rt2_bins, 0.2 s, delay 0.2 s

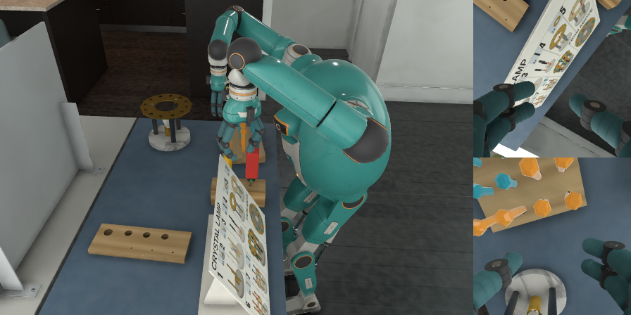R 361 -199 216, 0 0 -100, 34 94 0, 58, tips 0 -38 145, 12 37 147, -12 36 147. L 399 356 413, 0 0 -100, -96 -28 -1, 33, tips 0 26 145, 12 -24 146, -12 -24 146. Base. Camera 565 1060 933, -17 -78 -60, -98 20 2

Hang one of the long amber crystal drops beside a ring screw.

0 128 128 128 128 128 128 138 128 128 128 128 128 128 128 128 128 128 128 128 128 128 128 188 128 128 128 128 128 128 128 128 128 126 135 109
